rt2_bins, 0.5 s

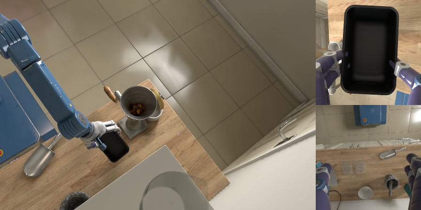R 458 -52 496, -4 0 -100, 1 100 0, 126, tips 0 -75 146, 12 74 147, -12 74 147. L 712 368 208, 19 41 -89, 1 -91 -41, 72, tips 0 47 145, 12 -43 146, -12 -41 147. Camera 982 189 1370, -21 33 -92, 60 79 15

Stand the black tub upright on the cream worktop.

0 128 128 128 128 128 128 0 128 128 128 128 128 128 128 128 128 150 124 57 70 96 145 140 128 128 128 128 128 128 128 128 128
